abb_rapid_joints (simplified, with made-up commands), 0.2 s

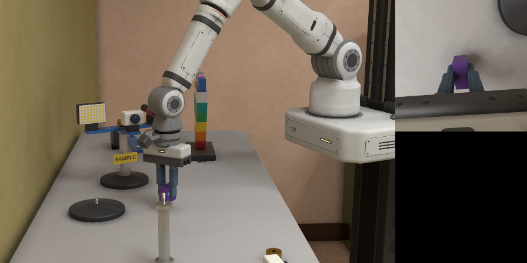R joints -8 51 96 0 33 -27, 622 84 46, 0 0 -100, 57 -82 0, 21. Torso joints 548. Base. Camera 1187 1431 533, -42 -88 -22, -90 43 0
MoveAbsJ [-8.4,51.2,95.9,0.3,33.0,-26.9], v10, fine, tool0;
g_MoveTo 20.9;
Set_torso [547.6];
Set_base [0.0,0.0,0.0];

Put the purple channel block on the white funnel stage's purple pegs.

MoveAbsJ [-6.7,46.9,100.3,0.4,32.9,-27.1], v200, fine, tool0;
g_MoveTo 0.0;
Set_base [-0.1,0.0,0.0];
